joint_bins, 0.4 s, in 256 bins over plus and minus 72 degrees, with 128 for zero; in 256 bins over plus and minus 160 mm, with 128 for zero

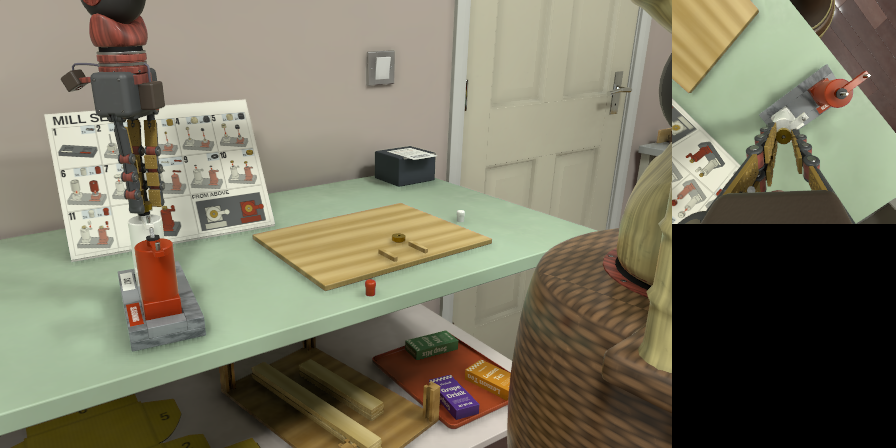R joints -32 29 32 57 0 61 169, 638 378 1020, 0 -1 -100, -69 72 -1, 23. Torso joints 265. Camera -176 615 1253, 77 -55 -33, -59 -81 -2

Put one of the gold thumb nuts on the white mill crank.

128 128 128 128 128 128 127 65 128
